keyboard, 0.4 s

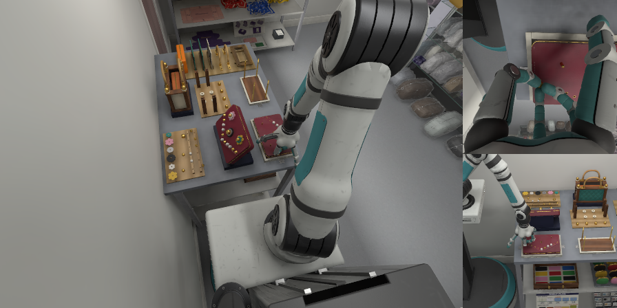R 219 773 468, 0 100 0, 63 0 77, 7, tips 0 -11 133, 100 -32 139, 7 9 133, -8 10 134, -99 -33 139. Base. Head -12 60. Camera 825, 0 87 50, 100 0 0

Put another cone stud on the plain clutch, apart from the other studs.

> f4 x7
